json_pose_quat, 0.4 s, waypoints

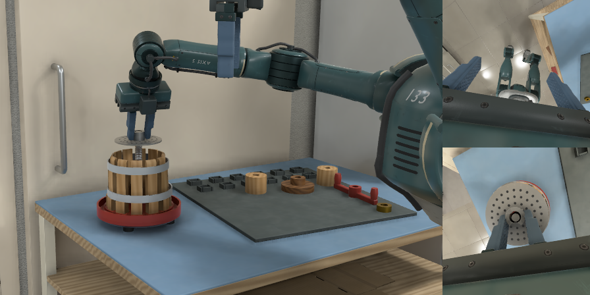R 634 -383 206, 18 -35 -92, -88 -48 2, 27. L 398 125 415, 0 0 -100, 0 -100 0, 110. Base. Camera 326 1071 508, 8 -97 -22, -100 -9 2
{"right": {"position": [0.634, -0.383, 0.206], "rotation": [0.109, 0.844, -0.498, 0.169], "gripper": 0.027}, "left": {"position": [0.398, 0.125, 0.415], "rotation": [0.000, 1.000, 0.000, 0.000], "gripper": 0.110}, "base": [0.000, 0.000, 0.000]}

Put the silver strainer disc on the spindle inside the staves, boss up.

{"right": {"position": [0.634, -0.383, 0.147], "gripper": 0.000}, "left": {"position": [0.397, 0.125, 0.415]}}
